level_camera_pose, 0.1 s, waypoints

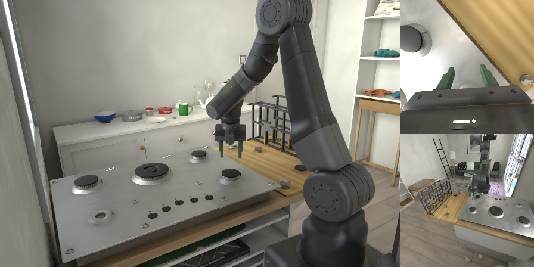R 102 414 1049, 4 97 25, 99 0 -15, 58. Base. Camera 519, -1 30 95, 100 4 0
R525604512504597525599500485058 B500500500

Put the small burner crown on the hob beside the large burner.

R528604537501597526600500496058
